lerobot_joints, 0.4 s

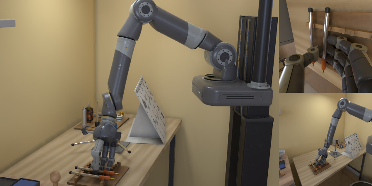R joints -1 56 11 110 90 24 17, 586 236 41, 20 52 -83, -29 -78 -56, 7, tips 0 -18 177, 30 13 179, 0 13 179, -30 14 179. Torso joints 789. Base. Camera 546 1617 656, -8 -97 -22, -100 8 2
{"j1.pos": -1.2, "j2.pos": 56.4, "j3.pos": 11.1, "j4.pos": 109.7, "j5.pos": 89.8, "j6.pos": 24.0, "j7.pos": 17.4, "grip.pos": 4, "thumb_x.pos": 0.0, "thumb_y.pos": -17.5, "thumb_z.pos": 176.7, "index_x.pos": 30.3, "index_y.pos": 13.0, "index_z.pos": 178.5, "middle_x.pos": 0.0, "middle_y.pos": 12.6, "middle_z.pos": 178.5, "ring_x.pos": -30.3, "ring_y.pos": 14.0, "ring_z.pos": 179.4, "t1.pos": 788.7, "forward.pos": 0.0, "left.pos": 0.0, "turn_left.pos": 0.0}

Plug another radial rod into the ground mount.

{"j1.pos": -1.2, "j2.pos": 56.4, "j3.pos": 11.1, "j4.pos": 109.7, "j5.pos": 90.0, "j6.pos": 24.0, "j7.pos": 17.5, "grip.pos": 0, "thumb_x.pos": 0.0, "thumb_y.pos": 11.6, "thumb_z.pos": 161.9, "index_x.pos": 30.3, "index_y.pos": -0.7, "index_z.pos": 172.4, "middle_x.pos": 0.0, "middle_y.pos": -1.5, "middle_z.pos": 172.8, "ring_x.pos": -30.3, "ring_y.pos": -3.0, "ring_z.pos": 172.3, "t1.pos": 788.6, "forward.pos": 0.0, "left.pos": 0.0, "turn_left.pos": 0.0}
